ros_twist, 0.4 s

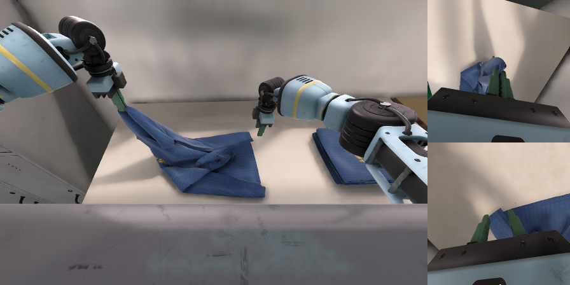R 593 -204 884, 0 0 -100, -100 0 0, 40. L 526 306 1072, -1 0 -100, 100 1 -1, 3. Base. Head 0 52. Camera 92 0 1432, 62 0 -79, 0 -100 0

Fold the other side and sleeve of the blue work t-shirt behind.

right_twist: {linear: {x: 0.023, y: 0.034, z: -0.102}, angular: {x: 0.00, y: 0.00, z: 0.00}}
right_gripper: {position: 0.040}
left_twist: {linear: {x: 0.000, y: 0.000, z: 0.000}, angular: {x: 0.00, y: 0.00, z: 0.00}}
left_gripper: {position: 0.003}
cmd_vel: {linear: {x: 0.000, y: 0.000}, angular: {z: 0.000}}
head: {pan: 0.00, tilt: 0.00}
